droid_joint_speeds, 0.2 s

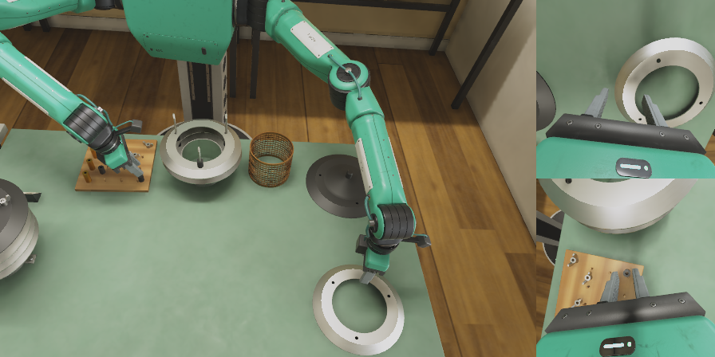R joints 103 27 -115 98 -59 58 -63, 549 -34 69, -19 33 -92, 87 50 0, 25. L joints 91 41 -111 30 -73 81 -109, 742 597 50, -1 1 -100, 99 -12 -1, 63. Torso joints 556. Camera 1215 336 945, -62 -1 -79, -11 99 8

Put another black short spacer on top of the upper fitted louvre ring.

[-0.01, 0.00, 0.00, -0.01, 0.01, 0.01, -0.02, 0.77, 0.00, 0.00, 0.00, -0.01, 0.00, 0.00, 0.00, 0.43, 0.000]
